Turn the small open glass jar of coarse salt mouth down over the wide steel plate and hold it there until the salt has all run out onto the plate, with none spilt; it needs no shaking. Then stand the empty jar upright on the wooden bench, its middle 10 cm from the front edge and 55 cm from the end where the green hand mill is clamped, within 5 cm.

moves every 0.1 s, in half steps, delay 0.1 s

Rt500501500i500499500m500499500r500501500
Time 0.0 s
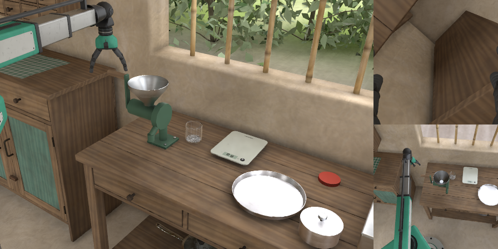C529 R421645649500600500402500481126t518426647i518574647m482574647r482426647e411583626

R509500495501508509500t500509500i500491500m500491500r500509500
R521498485502522520500t500512500i500488500m500488500r500512500
R534494479503534528500t500511500i500489500m500489500r500511500
R538490477505538535500t500502501i500496501m500496501r500504501
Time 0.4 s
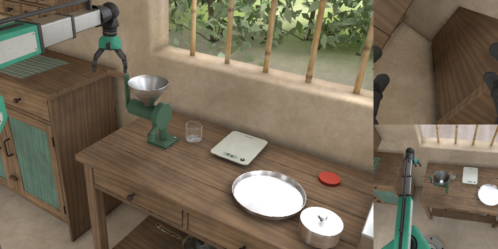C529 R424644647490600502401490492111t518436647i518564647m482564647r482436647e417583624

R541484475504540537500t500513502i500479502m500479502r500521502
R546476472502542541500t500499499i500498499m500498499r500502499
R552468473501544544500t500499498
R556462473502546546500t500500499i500499499m500499499r500501499
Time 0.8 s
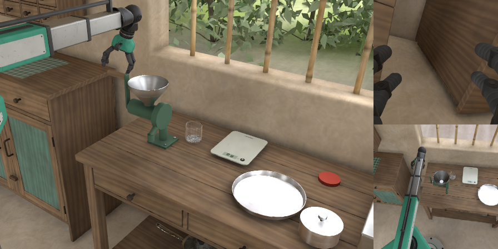C529 R433640642463592511411461523094t518442648i518552648m482552648r482448648e438583615

R560456471499544545500t500500499i500505499m500505499r500495499
R563452469499544545500
R567448469497544546500t500498500
R572444464496544547500
